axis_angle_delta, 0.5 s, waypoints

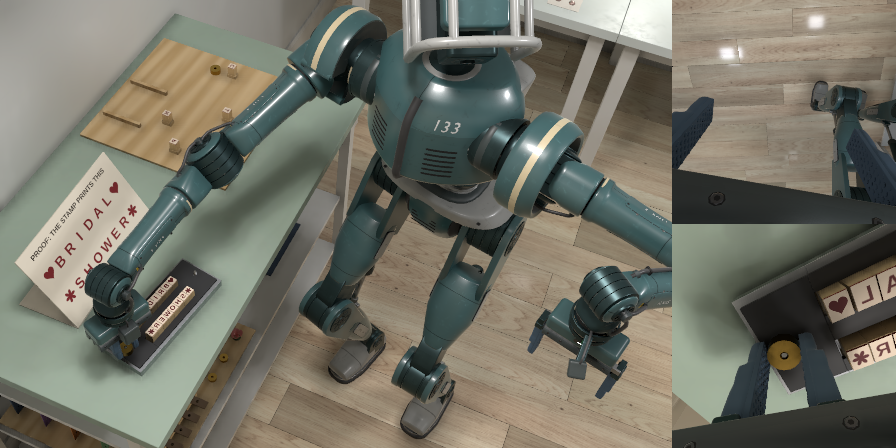R 633 -250 36, 1 0 -100, -99 11 -1, 26. L 296 433 302, 0 0 -100, 0 -100 0, 110. Base. Camera 1044 499 1456, -50 -35 -79, -63 78 5

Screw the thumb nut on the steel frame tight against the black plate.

right position: 0.1 0.0 0.0; rotation: 0.01 -0.01 -1.00 35.8; gripper: 1.2
left position: 0.0 0.0 0.0
base: 0.0 0.0 0.0
